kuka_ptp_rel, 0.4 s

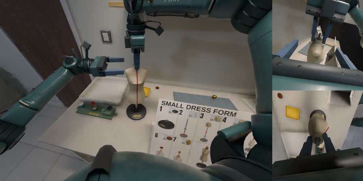R joints 128 26 -114 83 -57 90 -30, 486 -133 363, 1 -1 -100, -99 17 -1, 32. L joints 66 22 -55 78 138 -58 112, 502 -66 361, -19 -98 -1, -98 19 -1, 110. Torso joints 412. Base. Head -16 41. Camera 110 -23 547, 72 -21 -66, -28 -96 0

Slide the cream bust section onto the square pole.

R: PTP_REL {A1 -0.23, A2 -0.04, A3 0.06, A4 -0.41, A5 0.30, A6 0.21, A7 -0.20}
R: GRIP(54.3)
